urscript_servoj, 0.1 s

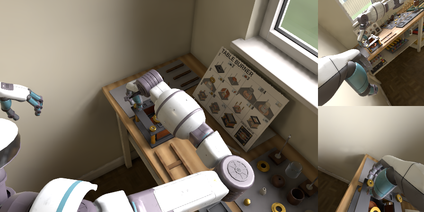R joints 89 58 -61 112 70 -65 15, 716 -209 137, 0 -1 -100, 81 59 0, 26, tips 20 34 153, 34 81 154, 9 81 154. L joints 121 75 -83 137 97 -60 4, 500 178 255, 1 0 -100, -50 86 -1, 58, tips 21 -19 153, 30 -97 154, 6 -97 155. Torso joints 452. Base. Camera -123 -447 1100, 66 10 -75, 15 -99 0
servoj([1.5570, 1.0138, -1.0625, 1.9610, 1.2192, -1.1350, 0.2618]) # right
rq_move(198) # right
set_thumb([0.020, 0.034, 0.153]) # right
set_index([0.034, 0.081, 0.154]) # right
set_middle([0.009, 0.081, 0.154]) # right
servoj([2.1157, 1.3016, -1.4465, 2.3900, 1.6984, -1.0447, 0.0658]) # left
rq_move(131) # left
set_thumb([0.021, -0.019, 0.153]) # left
set_index([0.030, -0.097, 0.154]) # left
set_middle([0.006, -0.097, 0.155]) # left
set_torso([0.452])
set_base([0.000, 0.000, 0.0000])

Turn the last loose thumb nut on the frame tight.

servoj([1.5605, 0.9908, -1.0403, 1.8421, 1.5199, -1.1346, -0.2561]) # right
rq_move(197) # right
servoj([2.1158, 1.3013, -1.4465, 2.3891, 1.6989, -1.0453, 0.0650]) # left
set_thumb([0.022, -0.019, 0.153]) # left
set_index([0.030, -0.098, 0.155]) # left
set_middle([0.006, -0.097, 0.154]) # left
